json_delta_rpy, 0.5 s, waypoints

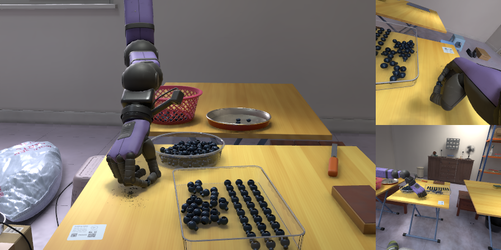R 601 157 546, 12 33 -94, 94 -35 0, 0, tips 18 32 104, 19 58 103, 6 36 84, -8 31 76, -18 32 68. Camera 1341 335 892, -95 -13 -28, -13 99 -1

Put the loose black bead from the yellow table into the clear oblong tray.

{"arm": {"position": {"x": 0.4, "y": 3.5, "z": 12.7}, "thumb": {"thumb_x": 0.0, "thumb_y": 2.0, "thumb_z": 0.1}, "index": {"index_x": 0.1, "index_y": -2.0, "index_z": 0.2}, "middle": {"middle_x": -0.1, "middle_y": -1.1, "middle_z": -1.7}, "ring": {"ring_x": 0.1, "ring_y": -0.3, "ring_z": -3.4}, "little": {"little_x": 0.7, "little_y": 0.1, "little_z": -1.2}}}
